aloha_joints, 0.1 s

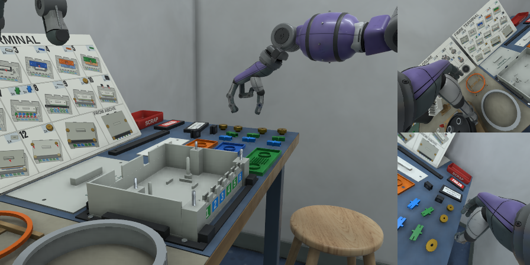R joints 47 33 -15 61 44 -54 -14, 581 -363 58, 0 0 -100, 99 13 0, 54, tips 15 12 124, 24 81 125, 6 81 125, -10 40 66. L joints 64 91 -57 125 62 -55 43, 409 354 255, 0 0 -100, -100 0 0, 96, tips 15 12 123, 21 -106 124, 4 -106 125, -13 -107 122. Torso joints 510. Base. Camera 109 508 245, 57 -78 -25, -81 -59 -1
[1.121, 1.587, -0.996, 2.179, 1.079, -0.953, 0.757, 1.00, 0.015, 0.012, 0.123, 0.021, -0.106, 0.124, 0.004, -0.106, 0.125, -0.013, -0.107, 0.122, 0.815, 0.574, -0.262, 1.065, 0.775, -0.947, -0.252, 0.56, 0.015, 0.012, 0.124, 0.024, 0.081, 0.125, 0.006, 0.081, 0.125, -0.010, 0.040, 0.066, 0.510, 0.000, 0.000, 0.000]

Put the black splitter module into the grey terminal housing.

[1.121, 1.581, -0.995, 2.174, 1.079, -0.956, 0.755, 1.00, 0.015, 0.012, 0.123, 0.021, -0.106, 0.124, 0.004, -0.106, 0.125, -0.013, -0.107, 0.122, 0.822, 0.571, -0.264, 1.055, 0.775, -0.946, -0.256, 0.56, 0.015, 0.012, 0.124, 0.024, 0.081, 0.125, 0.006, 0.081, 0.125, -0.010, 0.040, 0.067, 0.510, 0.020, -0.013, 0.071]
